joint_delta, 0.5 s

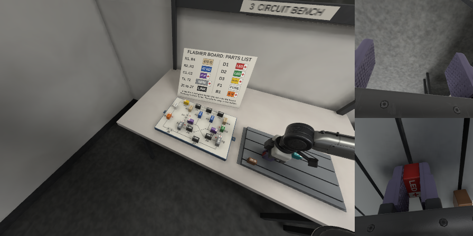R joints 59 111 -83 134 82 -67 -11, 233 -494 18, -1 0 -100, -59 80 0, 17. L joints 116 62 -100 85 101 -104 63, 526 452 264, 0 0 -100, 64 -77 0, 94. Torso joints 229. Base. Head -25 52. Camera 228 -32 551, 56 -26 -79, -42 -91 0

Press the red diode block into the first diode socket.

R521465602504565402566483 L500499500498500500499500 B500500500
